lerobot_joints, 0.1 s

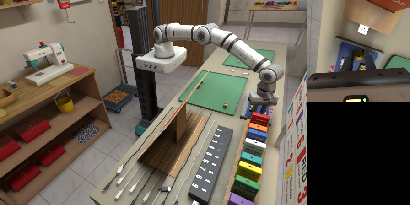R joints 23 76 36 0 68 42, 755 -299 39, 0 -1 -100, -91 -42 0, 25. Torso joints 572. Base. Camera 706 -1102 642, -47 65 -59, 84 53 -9
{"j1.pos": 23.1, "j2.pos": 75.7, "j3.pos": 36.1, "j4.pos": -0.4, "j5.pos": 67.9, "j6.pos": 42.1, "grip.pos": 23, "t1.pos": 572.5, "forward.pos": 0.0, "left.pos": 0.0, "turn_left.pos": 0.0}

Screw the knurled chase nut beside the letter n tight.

{"j1.pos": 23.1, "j2.pos": 75.1, "j3.pos": 37.2, "j4.pos": -0.1, "j5.pos": 67.4, "j6.pos": 71.4, "grip.pos": 14, "t1.pos": 572.6, "forward.pos": 0.1, "left.pos": 0.0, "turn_left.pos": 0.0}
